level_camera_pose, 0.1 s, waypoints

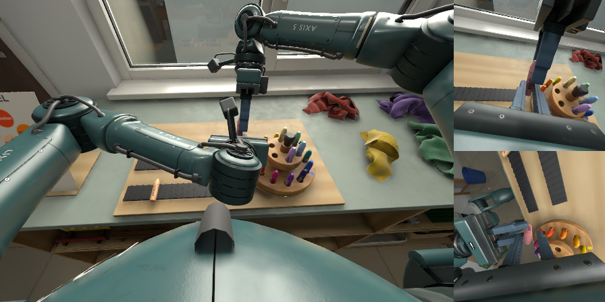R 41 275 327, -7 86 -50, 9 51 86, 30. L 30 296 303, 10 50 86, 99 0 -11, 14. Base. Head -3 49. Camera 467, 0 75 66, 100 0 0
R510569332493586450509551586030 L508574326510550586599500489014 B500500500 E500500

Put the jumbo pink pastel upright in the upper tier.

R509569332493586450509550586030 L508574326510551585599500488009 E498500
